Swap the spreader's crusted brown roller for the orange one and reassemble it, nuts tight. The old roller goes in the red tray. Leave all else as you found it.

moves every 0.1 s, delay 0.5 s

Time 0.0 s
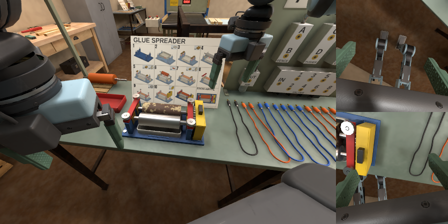C545 R545549333500600499596501529110e605490285 L462550276500600500596500529110e389510253 E483545

hold
R500496500 L500497500e501506505
R500489500e499487497 L500490499e502511510
R500482500e498479495 L501483499e504509512
R500482500e497478496 L500482500e505505510
R500488500e498484498 L500488501e504506508
Le504509507
R500501500
R500501500
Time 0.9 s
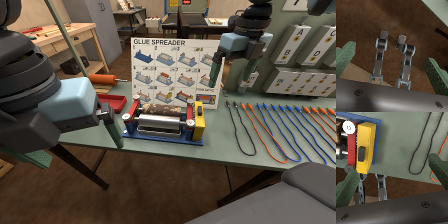C545 R544549334499600499596501529110e604490285 L461550277500600500596500529110e389515256 E483545

hold
hold
B500500499
B503503490
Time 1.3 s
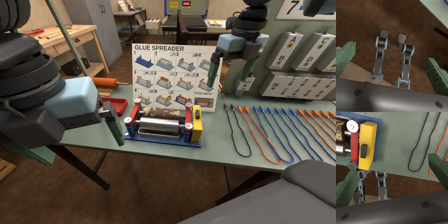C545 R544550335500600499596501529110e603489286 L461551278500600500596500529110e390523261 E483544

B509508476
B515512460
B519516447
B523518437
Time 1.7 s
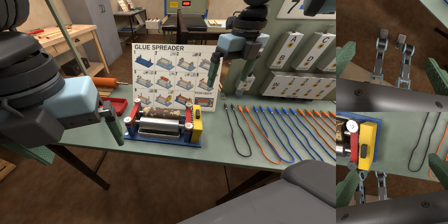C545 R544550335500600499596501529110e603489286 L461551278500600500596500529110e391524262 E483545

B525520432
B525520431
B524519434
B521517441
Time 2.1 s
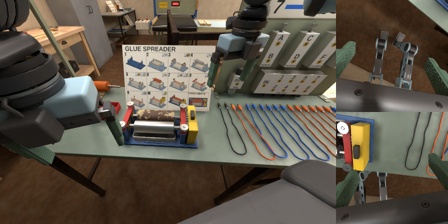C544 R544550335500600499596501529110e602489287 L461550278500600500596500529110e391523259 E483544

B517514452
B512510466
B507505481
hold
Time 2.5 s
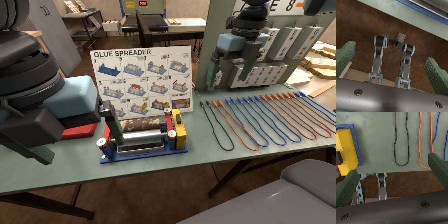C545 R544550335499600499596501529110e603489287 L461551278500600500596500529110e391523258 E483545

hold
hold
hold
hold
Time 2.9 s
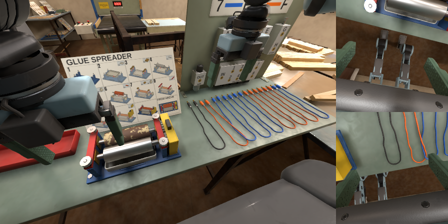C545 R544550335499600499596501529110e603489286 L461551278500600500596500529110e391523260 E483545

hold
hold
hold
E509500
